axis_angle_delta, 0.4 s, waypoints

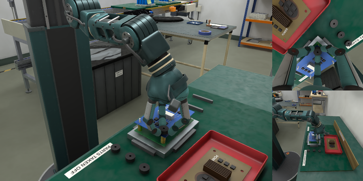R 497 70 84, 0 0 -100, -87 -49 0, 22, tips 0 -20 152, 16 9 152, -17 10 152. Base. Camera 849 -243 428, -75 49 -46, 55 84 0

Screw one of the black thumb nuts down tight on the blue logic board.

position: -0.1 0.0 0.2; rotation: -0.03 -0.01 1.00 13.5; gripper: 3.1; thumb: 0.0 -0.5 0.0; index: 0.6 0.4 0.0; middle: -0.5 0.3 0.0
base: 0.0 0.0 0.0
